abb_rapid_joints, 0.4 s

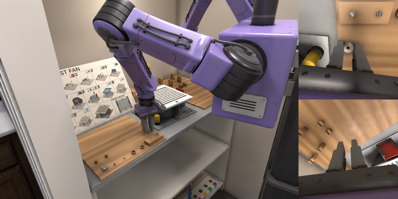R joints 151 -10 -25 117 42 -50 -74, 432 -361 174, 1 0 -100, -73 69 -1, 16. L joints 119 18 36 115 -64 -47 64, 408 106 27, 0 0 -100, 43 90 0, 23. Torso joints 803. Base. Camera -16 702 522, 51 -74 -44, -84 -55 -5
T_ROB_R: MoveAbsJ [151.4,-9.5,-24.8,117.2,42.1,-49.9,-73.9], vmax, fine, tool0;
T_ROB_R: g_MoveTo 16.2;
T_ROB_L: MoveAbsJ [118.9,17.9,36.2,114.7,-64.0,-47.4,64.1], vmax, fine, tool0;
T_ROB_L: g_MoveTo 22.5;
Set_torso [803.3];
Set_base [0.0,0.0,0.0];

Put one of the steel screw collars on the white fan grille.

T_ROB_R: MoveAbsJ [151.4,-9.4,-24.8,117.1,42.1,-49.9,-73.9], vmax, fine, tool0;
T_ROB_L: MoveAbsJ [128.0,21.9,42.3,117.0,-50.5,-58.3,61.3], vmax, fine, tool0;
T_ROB_L: g_MoveTo 0.2;
